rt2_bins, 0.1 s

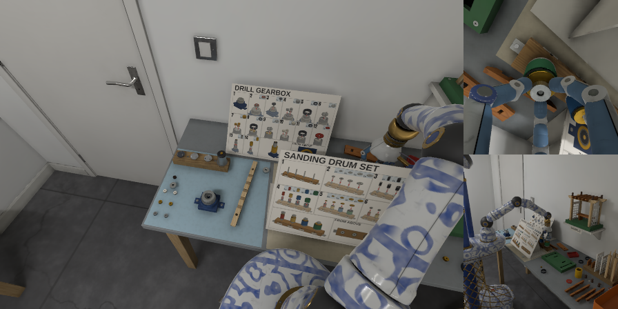R 580 -233 112, 0 0 -100, -16 99 0, 26, tips 0 -21 147, 18 10 147, -18 10 147. Base. Camera 14 166 781, 61 13 -78, 20 -98 0

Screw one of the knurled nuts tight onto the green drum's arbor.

0 128 128 128 128 128 128 239 128 130 127 127 127 127 129 128 127 128 128 128
